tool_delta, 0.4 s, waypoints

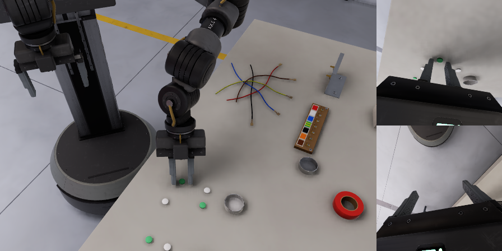R -309 531 591, 0 100 0, 96 0 28, 110. L -23 697 439, 1 91 -42, 100 0 2, 28. Camera 716, -1 75 66, 100 1 0

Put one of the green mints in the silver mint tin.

R500500500 L502499503500500500484
